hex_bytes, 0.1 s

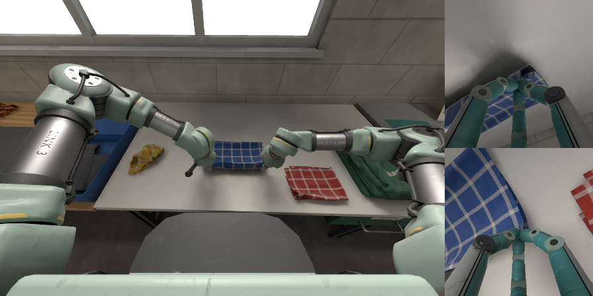R 194 548 383, 1 95 32, 45 29 -85, 1, tips 0 -6 148, 5 7 147, -9 5 147. L -72 547 392, 0 93 36, -100 -3 8, 2, tips 0 8 148, 9 -4 147, -8 -4 148. Base. Head 0 49. Camera 1430, 0 75 66, 100 0 0

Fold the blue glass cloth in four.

7BE8848177EA7EB830CFD8008008008008008008008008008937F780E802811802CEE800800800800800800800800800800800800800800
